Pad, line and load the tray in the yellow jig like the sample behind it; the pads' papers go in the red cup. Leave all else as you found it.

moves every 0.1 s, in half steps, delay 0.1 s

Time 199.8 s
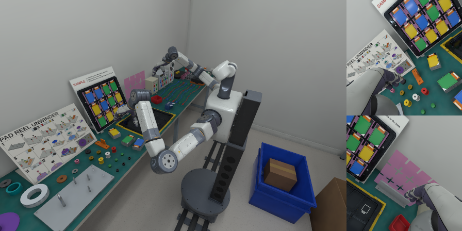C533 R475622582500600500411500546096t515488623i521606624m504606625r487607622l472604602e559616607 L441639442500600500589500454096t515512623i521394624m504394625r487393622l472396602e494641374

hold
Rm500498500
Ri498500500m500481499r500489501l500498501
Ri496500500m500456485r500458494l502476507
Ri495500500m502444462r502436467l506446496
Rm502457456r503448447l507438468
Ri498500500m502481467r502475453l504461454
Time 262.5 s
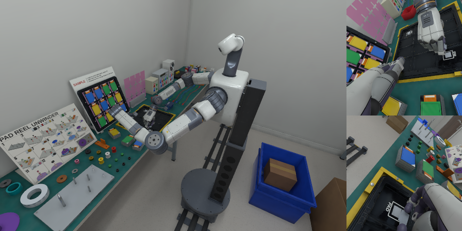C533 R462705519499600499446499416011t518528606i517565608m506544570r490540562l478539556e536626583 L426679478500600500505500400028t555396574i526359600m504346602r482355597l460376584e484639401

R504488618498528499500e544478561 Li500496495
R503490622498530499500e547482558
R504492625500530497500
R505492624501530498500
R505492624501530498500
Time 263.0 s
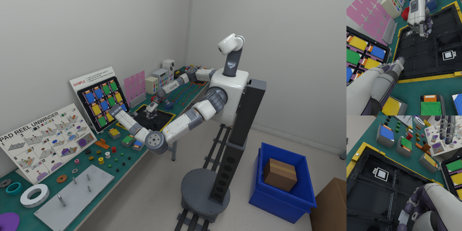C533 R463702549499600499426499432011t518528606i517565608m506544570r490540562l478539556e549620599 L426679479500600500505500400028t555396574i526360601m504346602r482355597l460376584e484639401

R504490625502530501500e546488539
R502490624500530500500e540486533
R504490625500530500500e538488529
R505492624500530500500e536492525
R505492624500530500500e532496521
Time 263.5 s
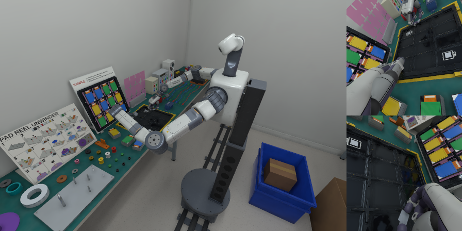C533 R464699575499600499413499450011t518528606i517565608m506544570r490540562l478539556e557618606 L426679479500600500505500400028t555396574i526359601m504346602r482355597l460376584e484639401

R504492621500530500500
R504494625501530498500
R503498622501530498500
R503502622501530498500
R504506621502530501500e501512498
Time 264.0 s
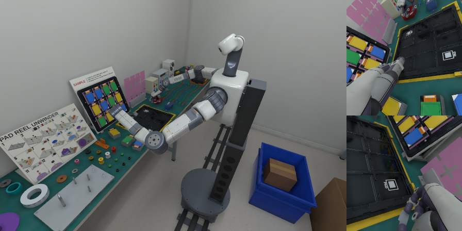C533 R465698605500600499404499473011t518528606i517565608m506544570r490540562l478539556e563618609 L426679479500600500505500400028t555396574i526359601m504346602r482355597l460376584e484639401

R504508608502528501500e492512494
R502508594502524501500e488514489
R502508571500518500500e485514486
R502506551500512500500
R500502530
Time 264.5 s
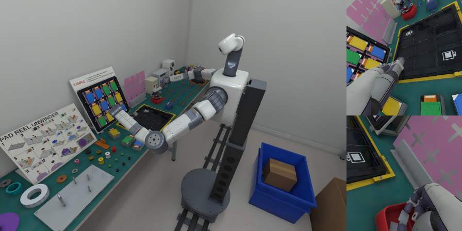C533 R466700629499600499400499494011t518528606i517565608m506544570r490540562l478539556e562622607 L426679479500600500505500400028t555396574i526359601m504346602r482355597l460376584e484639401

hold
hold
hold
Rt500500499i500498499r500501500
Rt500497501i500503500m500500502r500500501l501500501
Rt499493501i499507500m500500504r500500502l500500502
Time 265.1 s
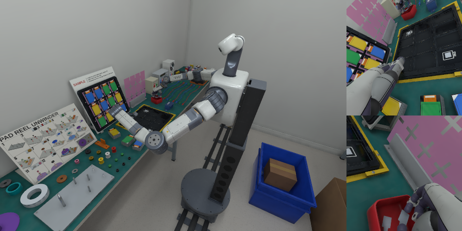C533 R466700633499600499400499497011t517528606i518565608m506544570r490540562l478539556e560623606 L426679479500600500505500400028t555396574i526359601m504346602r482355597l460376584e484639401

Rt499493500i499509500m500500504
Ri499506500r500500502l500500502
Rr500500502
hold
Rl500500501
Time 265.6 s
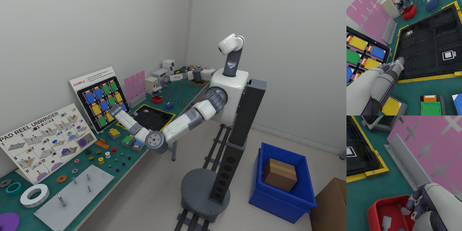C533 R466700633499600500400499497023t517521606i516573607m506544574r490540565l479539559e560623606 L426679479500600500505500400028t555396574i526359601m504346602r482355597l460376584e484639401

hold
hold
Rt501505500i501495500
hold
hold
Rt500502500i500495500
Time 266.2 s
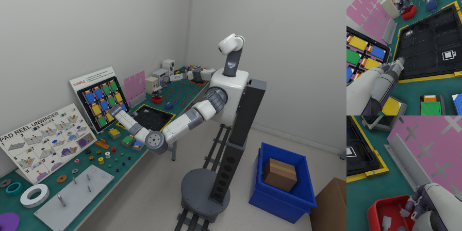C533 R466700633499600500400499497016t517525606i517569607m506544574r490540566l478539560e560623606 L426679479500600500505500400028t555396574i526359600m504346602r482355597l460376584e484639401

Rt500501500i500495500
Rt499497500i500495500
Ri500495500
Ri501495500
Ri501495500
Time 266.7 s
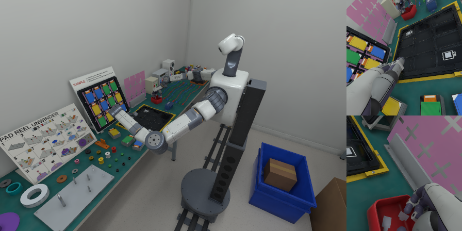C533 R466700633499600500400499497015t517523606i518562608m507544574r490540566l478539560e560623606 L426679479500600500505500400028t555396574i526359600m504346602r482355597l460376584e484639401

Rt500499500i501495500
Ri500495500
Ri500495500
Ri500495500
Ri500497500
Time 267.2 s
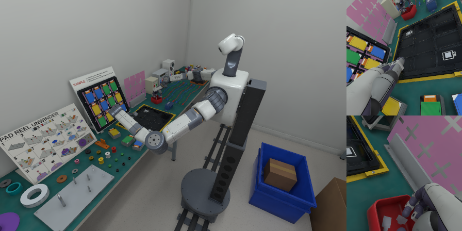C533 R466700633499600500400499497012t517522606i519554608m507544574r490540566l478539560e560623606 L426679479500600500505500400028t555396574i526359600m504346602r482355597l460376584e484639401

Rt501505499i501497498m500500499l501500499
Rt500504500i500498500m500500501l501500500
Rt500505500m500500501
Rt501504501
Rt501505500
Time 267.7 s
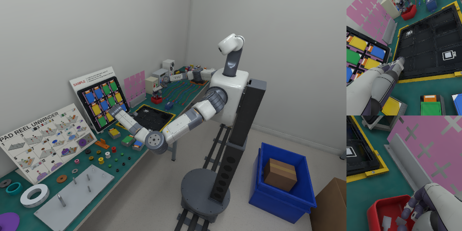C533 R466700633499600500400499497005t517528606i519552608m507544574r490540566l479539559e560623606 L426679479500600500505500400028t555396574i526359600m504346602r482355597l460376584e484639401

Rt500505500
Rt500505500
Rt500505500
Rt500505500
Rt500505500
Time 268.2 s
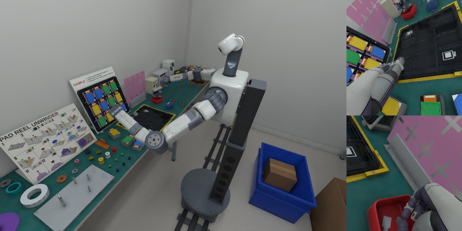C533 R466700633499600500400499497000t518535607i519551608m507544574r490540566l479539559e560623606 L426679479500600500505500400028t555396574i526359600m504346602r482355597l460376584e484639401

Rt500505500
Rt500505500
R500502500503502500500t500505500
R500506500508502499500t500504497i501495497m500500499
R500510500514500501500t501502498i501496498m500500497r500500497l500500497
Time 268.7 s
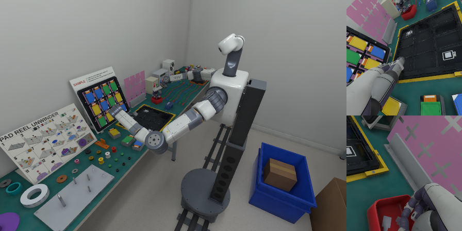C533 R466700633499600500400499497000t517541607i519552609m507544575r490540566l479539559e560622606 L426679479500600500505500400028t555396574i526359600m504346602r482355597l460376584e484639401

R500512500517500500500t501504497i501494497
R500512500517500500500t501510494i502489493m500500497
R500512500516500499500t502516490i503485489m500500497r500500497l500500498
R500512500516500499500m500500497l501501498
R500512500517500500500m500500497r500500497l501501498
